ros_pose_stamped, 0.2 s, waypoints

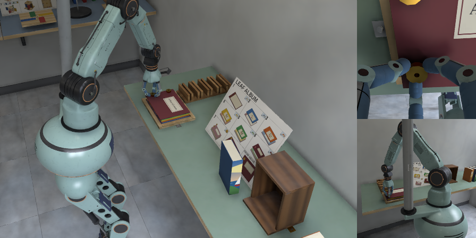R 322 306 60, 0 0 -100, -40 -92 0, 21, tips 0 -17 146, 15 9 146, -18 9 146. Base. Camera 73 -1390 1198, 18 77 -61, 97 -22 0
pose: {position: {x: 0.3225, y: 0.3058, z: 0.0596}, orientation: {x: -0.979, y: 0.203, z: 0.000, w: 0.002}}
gripper: {position: 0.0206}
thumb: {thumb_x: 0.0000, thumb_y: -0.0172, thumb_z: 0.1462}
index: {index_x: 0.0154, index_y: 0.0087, index_z: 0.1460}
middle: {middle_x: -0.0179, middle_y: 0.0091, middle_z: 0.1464}
base: {forward: 0.0000, left: 0.0000, turn_left: 0.000}

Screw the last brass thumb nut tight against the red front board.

pose: {position: {x: 0.3215, y: 0.3060, z: 0.0626}, orientation: {x: -1.000, y: -0.014, z: 0.001, w: 0.002}}
gripper: {position: 0.0246}
thumb: {thumb_x: 0.0000, thumb_y: -0.0202, thumb_z: 0.1462}
index: {index_x: 0.0183, index_y: 0.0097, index_z: 0.1460}
middle: {middle_x: -0.0199, middle_y: 0.0111, middle_z: 0.1464}
base: {forward: -0.0001, left: 0.0002, turn_left: 0.000}
